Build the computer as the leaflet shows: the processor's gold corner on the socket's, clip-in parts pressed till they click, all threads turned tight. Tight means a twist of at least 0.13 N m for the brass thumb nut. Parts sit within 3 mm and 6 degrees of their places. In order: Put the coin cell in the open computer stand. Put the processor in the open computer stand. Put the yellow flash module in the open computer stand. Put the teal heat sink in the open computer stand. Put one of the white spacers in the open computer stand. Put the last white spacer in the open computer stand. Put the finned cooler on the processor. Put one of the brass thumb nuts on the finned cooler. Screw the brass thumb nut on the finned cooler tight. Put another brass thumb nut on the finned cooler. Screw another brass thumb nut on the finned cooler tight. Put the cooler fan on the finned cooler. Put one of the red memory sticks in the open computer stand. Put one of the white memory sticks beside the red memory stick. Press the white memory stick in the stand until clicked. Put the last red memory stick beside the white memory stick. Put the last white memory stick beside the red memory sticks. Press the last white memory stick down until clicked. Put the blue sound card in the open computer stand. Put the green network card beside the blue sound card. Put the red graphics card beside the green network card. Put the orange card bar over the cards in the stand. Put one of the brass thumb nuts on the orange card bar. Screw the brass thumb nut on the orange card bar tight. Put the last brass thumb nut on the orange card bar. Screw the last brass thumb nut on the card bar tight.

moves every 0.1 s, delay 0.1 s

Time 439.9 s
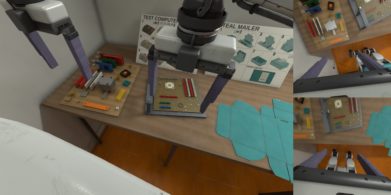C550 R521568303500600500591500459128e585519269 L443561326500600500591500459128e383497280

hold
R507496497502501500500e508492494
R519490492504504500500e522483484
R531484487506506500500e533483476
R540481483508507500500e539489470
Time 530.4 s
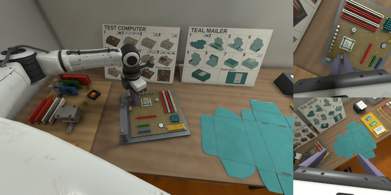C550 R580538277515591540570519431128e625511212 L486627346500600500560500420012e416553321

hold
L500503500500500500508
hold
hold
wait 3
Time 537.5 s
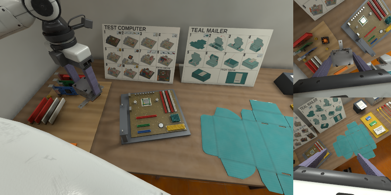C550 R580538277515591540570518431128e625511212 L451587334499600500582500443080e385538302

L555499516501527499500e543502539
L555499515500527499500
L555499516500527500500
L555500516501526500500
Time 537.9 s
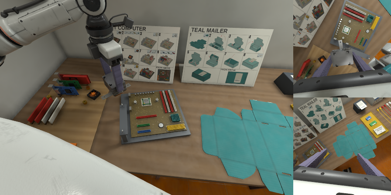C550 R580538277515591540570518431128e625511212 L475586340499600499552500415080e406539318

L552502515501525499500e545492520
L547506514501523499500e539492514
L537513511501518499500e533499510
L526521508500513499500e521507505
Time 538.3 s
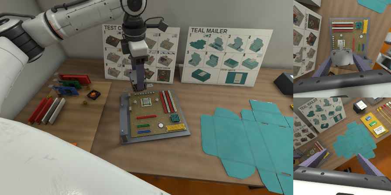C550 R580538277515591540570518431128e625511212 L495590346499600500521500402080e425537325

L515528506500508499500e512513502
L509533503501504500500e505513500
L503534501501502500500
L501527501
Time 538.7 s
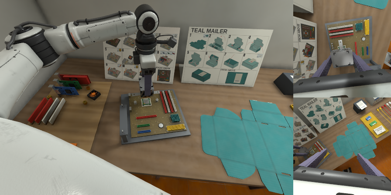C550 R580538277515591540570518431128e625511212 L500604347500600501512501401080e429543326

L499515500
hold
hold
hold
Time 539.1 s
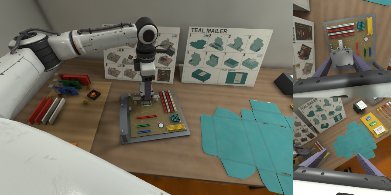C550 R580538277515591540570519431128e625511212 L500608347500600501512501401080e428545325

L500499500
hold
L500502500
L500507501499500500500
L500510501
L500509500
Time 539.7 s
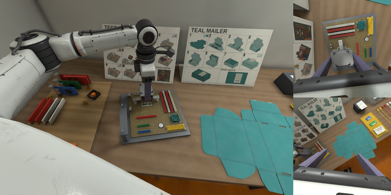C550 R580538277515591540570519431128e625511212 L500611348500600500512500401080e428546325

L500508499
L500508499
L500506500
hold
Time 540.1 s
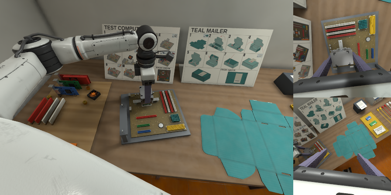C550 R580538277515591540570519431128e625511212 L500614347500600500512500401080e428548325

L500501500
hold
hold
L500502500500500500510
L500502500500500500508
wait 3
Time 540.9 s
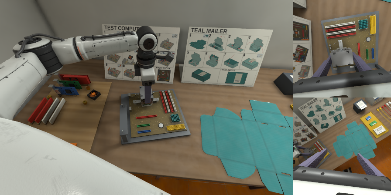C550 R580538277515591540570519431128e625511212 L500614348500600500512500401084e428548325

hold
L500491500
L500475500
L494465503500498500500
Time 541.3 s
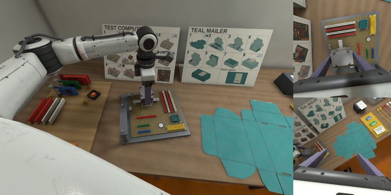C550 R580538277515591540570519431128e625511212 L500613348500600500512500401088e428548325

L483465508500496500500
L471474514500495500494
L461487520500493500500e474490494
L454496523499492500500
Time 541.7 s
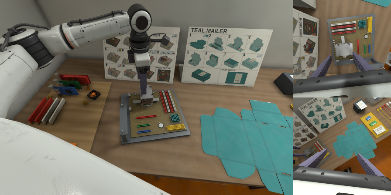C550 R580538277515591540570519431128e625511212 L491599352500600500518500402088e420541324

L449501525500491500500
L447502526500490500494
L447503526500490501500
L447503526500490501494
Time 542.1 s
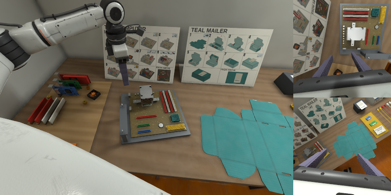C550 R580538277515591540570519431128e625511212 L472599362501600500530499405078e410541320

L447503526500490500500e480496489
L448504526501490500494
L449505525501491501500
L456511521500492501494
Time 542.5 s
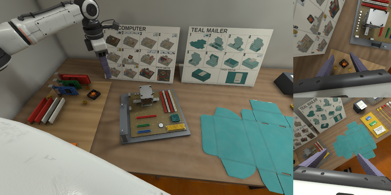C550 R580538277515591540570519431128e625511212 L449600373501600499544499410066e401540316

L467518517500494500500
L477526512501496500494
L486533507501497501500
L493534503501498501494
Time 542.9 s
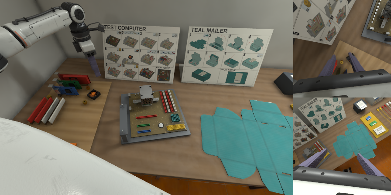C550 R580538277515591540570519431128e625511212 L433609381501600499553499415054e400543314

L498532501
L500523501500500500494
L500511500
L501502500500500500494
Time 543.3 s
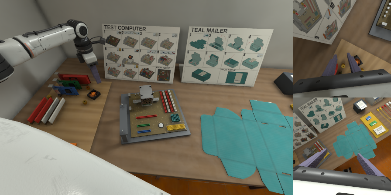C550 R580538277515591540570519431128e625511212 L432621382500600499554499416042e400547314

hold
L500499500500500500495
L499493500
L499481499500499500500e496490498
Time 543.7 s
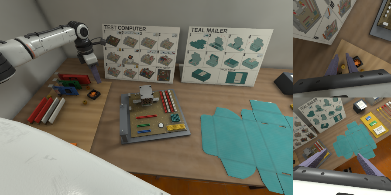C550 R580538277515591540570519431128e625511212 L432621382500600499554499416031e400546314

L496470497501495500500
L491466494500490500500
L483471490500482500500
L475482485500473500500
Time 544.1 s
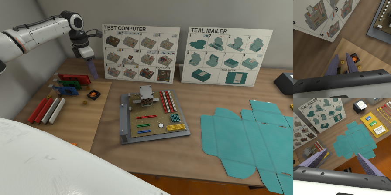C550 R580538277515591540570519431128e625511212 L429609380500600500563500422031e395542311

L473492484500471500500
L478500487500476500500
L487503492499485500500
L495503496499494500500
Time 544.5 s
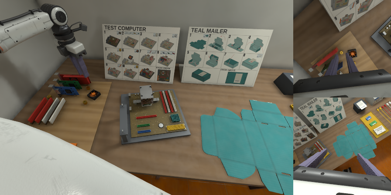C550 R580538277515591540570519431128e625511212 L419606374500600501587501451031e388541305

L499501499
L500500500500500500500
hold
L500506500
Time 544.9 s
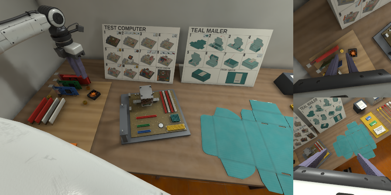C550 R580538277515591540570519431128e625511212 L418606374500600500589500454031e388541305

L500517500
L500526501
L500529501
L500529500
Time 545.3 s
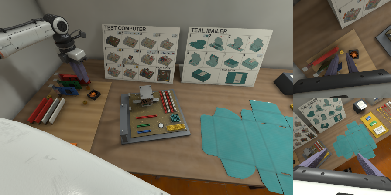C550 R580538277515591540570519431128e625511212 L418616374500600500589500454031e388543305

L499529500
L499527500
L500524500e503503503
L500517500
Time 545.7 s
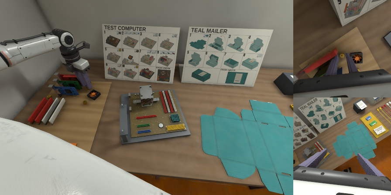C550 R580538277515591540570519431128e625511212 L418628374500600500589500454031e389546306

L500507501
hold
L500500500
L500500500500500500494
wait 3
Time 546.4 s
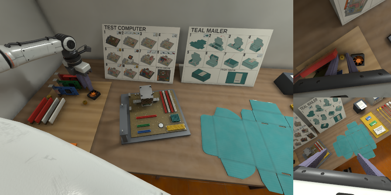C550 R580538277515591540570519431128e625511212 L418630374500600500589500454031e390546306

L500500500500500500494
hold
L500500500500500500494
hold
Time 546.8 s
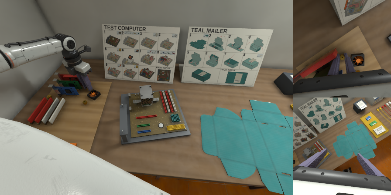C550 R580538277515591540570519431128e625511212 L418630374500600500589500454019e390546306

L500500500500500500494
hold
L500493500
L500481500
L500479500
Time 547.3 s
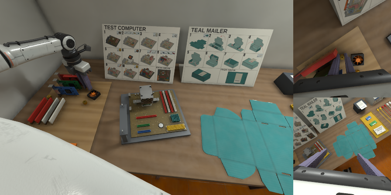C550 R580538277515591540570518431128e625511212 L418628374500600500589500454019e390546306

L500489500
L500497500
hold
hold
L500484500
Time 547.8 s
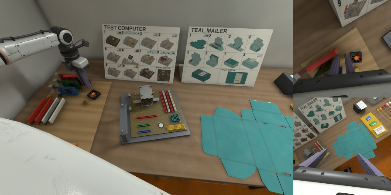C550 R580538277515591540570519431128e625511212 L418623374500600500589500454019e389544305

L500467500
L500453500
L501447499500499500500
L507449498499496500500
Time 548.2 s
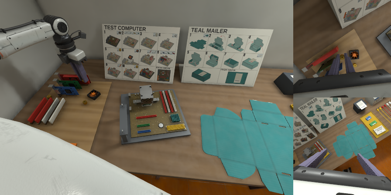C550 R580538277515591540570519431128e625511212 L418608374500600501589500454019e387540305

L515457496499492500500
L528469494499485500500
L538480491500478500500e510495510
L548491488500473500500e513497512
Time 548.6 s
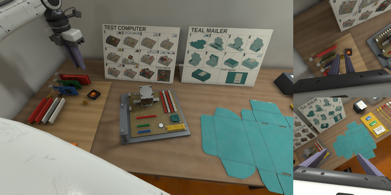C550 R580538277515591540570518431128e625511212 L424592372500600500594500466019e390538307

L554497486499469500500e516500513
L557500486499467499500e520500516
L557500486500467499500
L557500486500467499500
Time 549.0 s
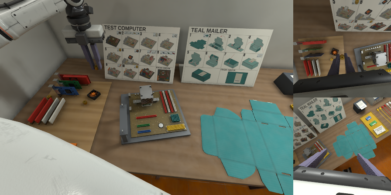C550 R580538277515591539570518431128e625511212 L450589366500600500599500516019e399537314

L557500486500467499500
L557500486500467499500
L557500486500466500500
L557500486500466500500
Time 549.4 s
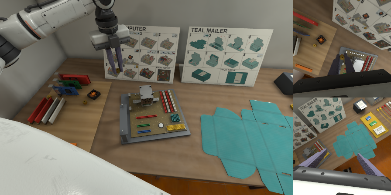C550 R580538277515591540570518431128e625511212 L472589360500600500583500555019e410538320

L557500486500467499500e541499513
L556501486500468499500e541498510
L553503487500469499500e540499507
L545510489500474499500
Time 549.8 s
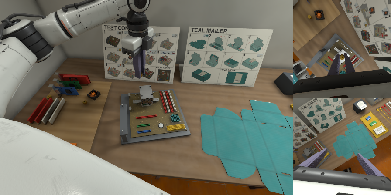C550 R580538277515591540570518431128e625511212 L496589354499600500547500588019e429538326

L534519492500480499500
L522527495500486499500
L514532497501491500500
L507538498501496500500
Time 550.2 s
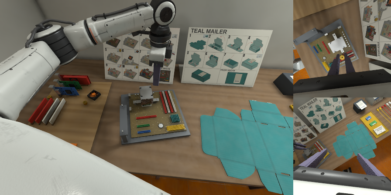C550 R580539277515591540570518431128e625511212 L512598350500600499517501599019e441542327

L503541500
L500537500
L500530500e499510499
L500517500
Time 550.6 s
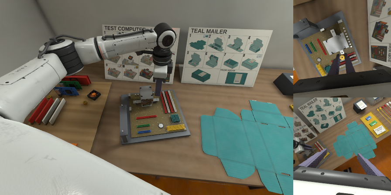C550 R580539277515591540570519431128e625511212 L514616349500600500514500599019e443551326

hold
hold
hold
L499504500499499500500
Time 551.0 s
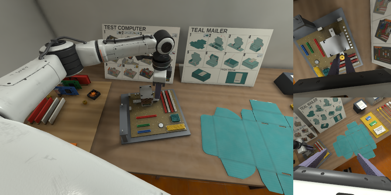C550 R580538277515591540570519431128e625511212 L514618349500600500514500599019e442550326

L498508500
L498509500
L499507501
L500507500
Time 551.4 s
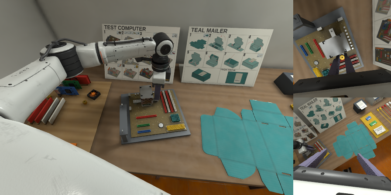C550 R580538277515591540570519431128e625511212 L513621349500600499513501599019e442552326

L500507500
L500504500
hold
hold
